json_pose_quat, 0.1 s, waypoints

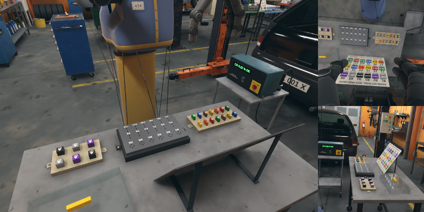R 768 -2 479, 0 1 -100, 1 100 1, 127, tips 0 -76 178, 15 73 179, -15 73 179. Base. Camera 1257 -403 620, -75 33 -57, 40 92 0
{"arm": {"position": [0.768, -0.002, 0.479], "rotation": [0.000, -0.004, -1.000, -0.003], "gripper": 0.127, "thumb": [0.000, -0.076, 0.178], "index": [0.015, 0.073, 0.179], "middle": [-0.015, 0.073, 0.179]}, "base": [0.000, 0.000, 0.000]}

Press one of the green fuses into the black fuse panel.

{"arm": {"position": [0.741, 0.060, 0.451], "rotation": [0.001, -0.001, -1.000, 0.000], "gripper": 0.101, "thumb": [0.000, -0.065, 0.177], "index": [0.015, 0.056, 0.178], "middle": [-0.015, 0.056, 0.178]}}
